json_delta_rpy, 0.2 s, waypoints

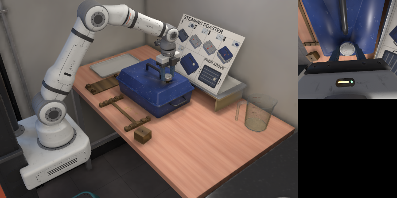R 628 -58 1033, 0 0 -100, 100 3 0, 46. Base. Camera -194 -1014 1781, 49 66 -57, 80 -60 -2

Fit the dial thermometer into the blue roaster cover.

{"arm": {"position": {"x": 0.2, "y": 0.0, "z": -6.3}, "grip": 0.33}}
